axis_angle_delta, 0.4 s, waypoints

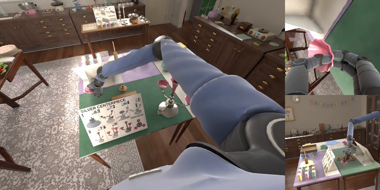R 964 68 90, 49 34 -81, -65 -48 -59, 0, tips 0 -12 158, 15 7 160, -15 7 160. Base. Head -24 49. Camera 129 -61 881, 60 -25 -76, -41 -91 -1

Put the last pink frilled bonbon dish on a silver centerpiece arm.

position: -5.6 -4.7 12.0; rotation: -0.27 0.38 0.89 1.6; thumb: 0.0 1.5 -1.1; index: 0.0 -1.5 -0.9; middle: 0.0 -1.4 -0.9
base: 0.0 0.0 0.0
